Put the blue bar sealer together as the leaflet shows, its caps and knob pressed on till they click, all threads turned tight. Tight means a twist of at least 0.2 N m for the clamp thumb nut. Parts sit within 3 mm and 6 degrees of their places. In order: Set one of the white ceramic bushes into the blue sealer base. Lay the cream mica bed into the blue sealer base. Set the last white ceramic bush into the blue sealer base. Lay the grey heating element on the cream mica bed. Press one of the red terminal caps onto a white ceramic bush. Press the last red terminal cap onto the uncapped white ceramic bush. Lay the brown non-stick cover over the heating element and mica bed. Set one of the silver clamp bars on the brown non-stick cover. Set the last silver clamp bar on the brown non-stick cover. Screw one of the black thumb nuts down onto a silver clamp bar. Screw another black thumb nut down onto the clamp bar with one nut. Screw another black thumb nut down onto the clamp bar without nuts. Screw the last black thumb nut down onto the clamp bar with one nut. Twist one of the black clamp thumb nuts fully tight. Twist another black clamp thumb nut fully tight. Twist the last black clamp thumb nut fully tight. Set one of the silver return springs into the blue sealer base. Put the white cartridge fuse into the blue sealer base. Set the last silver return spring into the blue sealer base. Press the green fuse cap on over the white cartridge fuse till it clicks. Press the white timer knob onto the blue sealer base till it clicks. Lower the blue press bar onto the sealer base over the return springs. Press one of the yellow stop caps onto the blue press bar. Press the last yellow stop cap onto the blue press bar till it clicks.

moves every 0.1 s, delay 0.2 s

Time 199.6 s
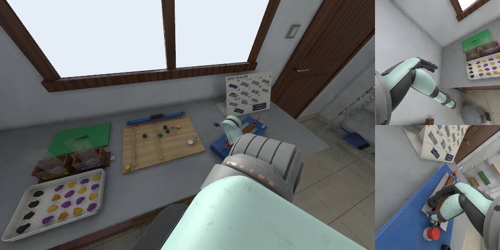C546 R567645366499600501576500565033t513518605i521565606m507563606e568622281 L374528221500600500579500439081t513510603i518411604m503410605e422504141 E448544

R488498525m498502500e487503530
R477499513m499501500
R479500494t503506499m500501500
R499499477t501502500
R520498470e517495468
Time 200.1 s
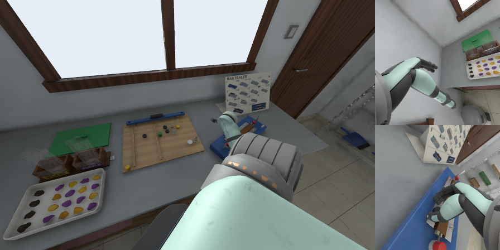C546 R562646373500600500576500565031t512517605i520560605m505560605e565622290 L374528221500600500579500439081t513510603i518411604m503410605e421504142 E448544

R527499484
R522499505m499495499
R507498520
R488498527
R486499521m499501501
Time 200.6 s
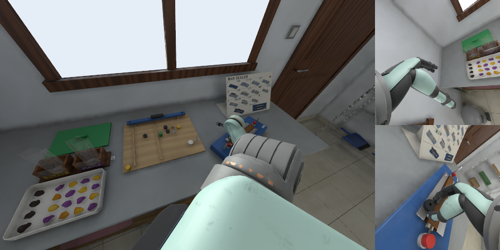C546 R570645369500600500576500565030t512518605i520561605m506559605e571621282 L374528221500600500579500439081t513510603i518411604m503410605e423504141 E448544

Rt505507499
Rt502503499m500501500
Rt500501500
R500498499
Rt499499500
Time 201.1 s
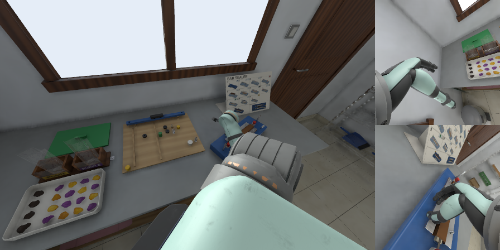C546 R565646376500600500576500565029t514519604i520560605m505560605e566622290 L374528221500600500579500439081t513510603i518411604m503410605e422504141 E448544

hold
hold
R501499499
hold
hold
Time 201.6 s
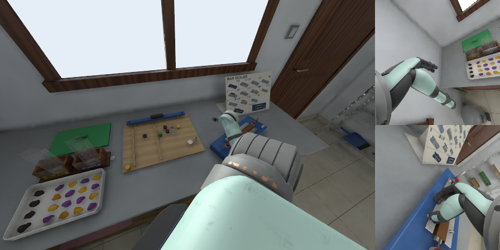C546 R565645376500600500576500565030t513518604i520560605m505560605e566622291 L374528221500600500579500439081t513510603i518411604m503410605e422504142 E448544

hold
R489499493e496502496
R483499484e493505489
R500498474e503502476
R521498469e515496468
R527499485e518492482
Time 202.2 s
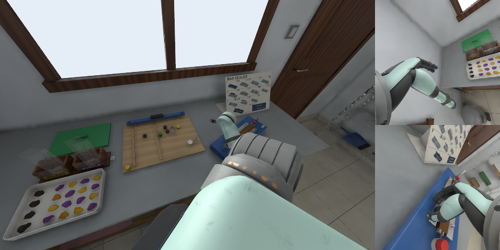C546 R562646372500600500576500565030t513518604i520560605m505560605e565623288 L374528221500600500579500439081t513510603i518411604m503410605e422504142 E448544

R522499506m499495499
R507498519i499496499m498499500
R484498526i500499500m499500501
R474499514m500501500
R478499495t506506500m500501500
